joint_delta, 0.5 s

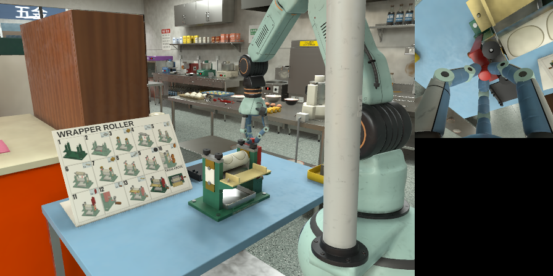R joints 14 17 114 0 45 -46, 413 -111 203, -2 -2 -100, 85 52 -3, 13, tips 0 -13 146, 14 7 146, -13 8 146. Torso joints 310. Base. Camera -285 672 501, 74 -61 -27, -64 -77 0

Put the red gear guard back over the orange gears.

R500502501501498499520t500489500i508505500m492505500 B500500500
